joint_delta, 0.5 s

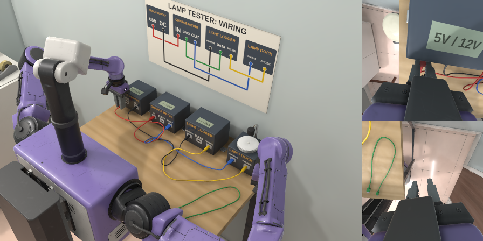R joints 155 90 38 115 -38 -129 55, 404 -421 156, 0 0 -100, 29 -96 0, 26. L joints 128 49 29 88 -41 -75 40, 545 378 48, 1 0 -100, 0 -100 0, 15. Torso joints 719. Base. Camera -326 -681 1104, 59 48 -65, 63 -78 0

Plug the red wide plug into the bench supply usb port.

R498495498497498506496500 L460468519437529494474493 B500500500
